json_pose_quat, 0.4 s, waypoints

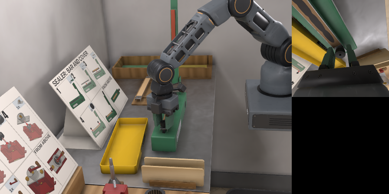R 470 314 950, 0 0 -100, -92 39 0, 34. Base. Camera 271 1387 1559, 21 -88 -42, -98 -20 -8
{"arm": {"position": [0.470, 0.314, 0.950], "rotation": [0.002, 0.551, -0.834, 0.001], "gripper": 0.034}, "base": [0.000, 0.000, 0.000]}

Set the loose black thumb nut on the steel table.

{"arm": {"rotation": [0.003, 0.429, -0.903, 0.001]}}
